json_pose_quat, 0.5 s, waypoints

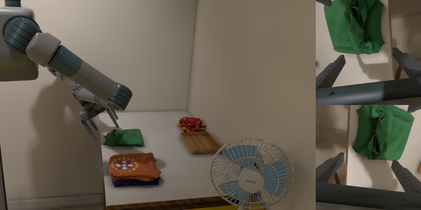R 457 9 866, 48 -11 -87, 84 -22 49, 124. L 496 138 866, 47 -13 -87, -84 22 -49, 124. Base. Camera 18 -1463 1539, 43 85 -32, 90 -43 5
{"right": {"position": [0.457, 0.009, 0.866], "rotation": [0.197, 0.765, 0.592, 0.160], "gripper": 0.124}, "left": {"position": [0.496, 0.138, 0.866], "rotation": [0.154, -0.593, 0.764, -0.202], "gripper": 0.124}, "base": [0.000, 0.000, 0.000]}

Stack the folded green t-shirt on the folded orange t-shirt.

{"right": {"position": [0.464, 0.005, 0.802], "rotation": [0.221, 0.753, 0.594, 0.175]}, "left": {"position": [0.502, 0.135, 0.803], "rotation": [0.175, -0.592, 0.755, -0.222]}}
